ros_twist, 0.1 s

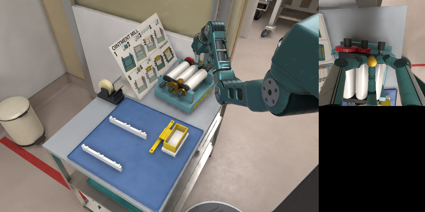R 642 -146 158, 9 -12 -99, -99 -7 -8, 20, tips 0 -21 150, 18 10 151, -12 7 148. Base. Camera -151 412 825, 64 -27 -72, -39 -92 0

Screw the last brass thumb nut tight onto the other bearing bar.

twist: {linear: {x: 0.000, y: 0.000, z: 0.000}, angular: {x: 0.00, y: 0.00, z: 0.00}}
gripper: {position: 0.021}
thumb: {thumb_x: 0.000, thumb_y: 0.000, thumb_z: 0.000}
index: {index_x: 0.003, index_y: 0.012, index_z: 0.004}
middle: {middle_x: 0.000, middle_y: 0.000, middle_z: 0.000}
cmd_vel: {linear: {x: 0.000, y: 0.000}, angular: {z: 0.00}}
